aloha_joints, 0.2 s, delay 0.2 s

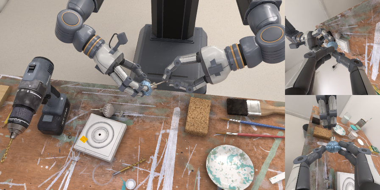R joints 6 89 175 62 -75 -26, 725 -34 127, 34 82 -46, 87 -10 48, 30, tips 0 -25 145, 12 23 146, -12 22 146. L joints 7 91 205 64 -87 -122, 714 35 151, 18 -88 -43, 48 46 -75, 0, tips 0 7 145, 12 -3 145, -12 -10 147. Torso joints 519. Camera 1081 48 660, -52 -13 -85, -15 99 -6
[0.130, 1.585, 0.205, 1.122, -1.517, -2.123, 0.00, 0.000, 0.007, 0.145, 0.012, -0.003, 0.145, -0.012, -0.010, 0.147, 0.108, 1.557, 0.175, 1.078, -1.310, -0.446, 0.24, 0.000, -0.025, 0.145, 0.012, 0.023, 0.146, -0.012, 0.022, 0.146, 0.519]

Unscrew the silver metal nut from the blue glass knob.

[0.127, 1.593, 0.206, 1.120, -1.518, -1.163, 0.00, 0.000, 0.001, 0.142, 0.012, -0.002, 0.144, -0.012, -0.003, 0.144, 0.108, 1.557, 0.174, 1.077, -1.311, -0.447, 0.12, 0.000, 0.005, 0.132, 0.012, 0.000, 0.138, -0.012, -0.005, 0.133, 0.519]
